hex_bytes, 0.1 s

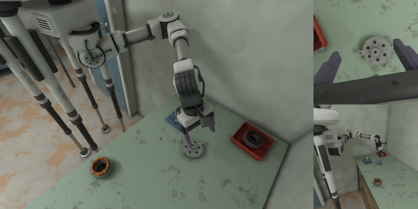R 166 466 274, 35 91 -24, -85 20 -48, 94. Base. Camera 624, 1 74 68, 100 -1 0

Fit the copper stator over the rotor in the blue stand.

7DC94579A7D881A8F5250800800800
